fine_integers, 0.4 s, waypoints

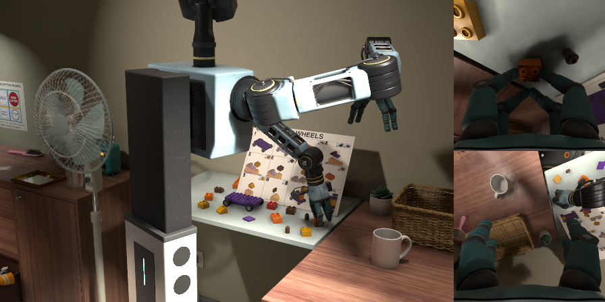R 491 -257 387, 0 0 -100, 0 100 0, 112, tips 19 -66 131, 19 66 131, -19 66 131, -19 -66 131. L 491 -89 25, 20 -14 -97, 54 84 -1, 26, tips 19 21 130, 19 -21 131, -19 -5 130, -19 5 130. Base. Camera -842 -1188 721, 61 75 -26, 77 -64 0
49137,-25713,38735,-4,-31395,-15,11170,1858,-6584,13116,1857,6568,13122,-1857,6568,13122,-1857,-6568,13122,49115,-8944,2534,8150,27886,-1117,2591,1856,2100,13040,1857,-2111,13068,-1857,-532,13009,-1857,539,13007,0,0,0

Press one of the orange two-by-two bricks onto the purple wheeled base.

49134,-25732,38734,-8,-31407,7,11170,1858,-6583,13117,1857,6567,13123,-1857,6567,13122,-1857,-6567,13122,47987,-4735,6364,9817,27398,-1299,1001,1856,-554,11833,1857,1776,10869,-1857,2830,10429,-1857,-2823,10427,17,-2,-2
